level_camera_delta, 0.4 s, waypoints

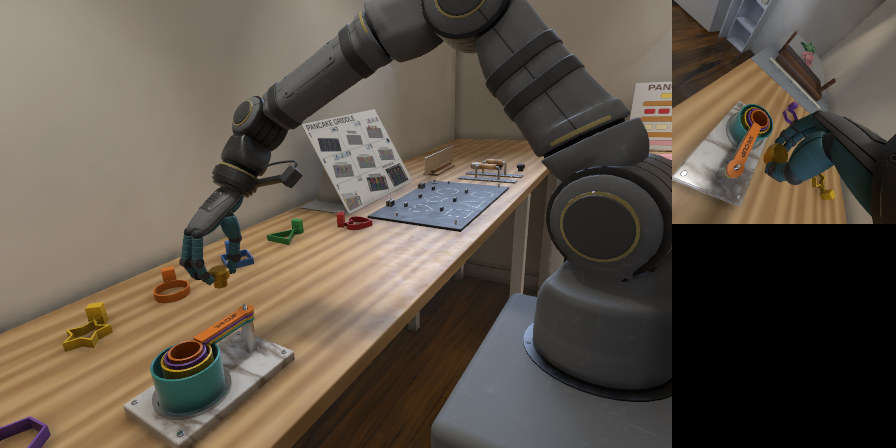R -184 247 546, -1 100 1, -74 0 -68, 24, tips 13 21 104, 20 58 105, 6 58 105. Base. Camera 1254, -2 33 94, 100 7 0

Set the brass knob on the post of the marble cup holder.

R525506499499452499485t501512497i499495499m500494498 B500500500
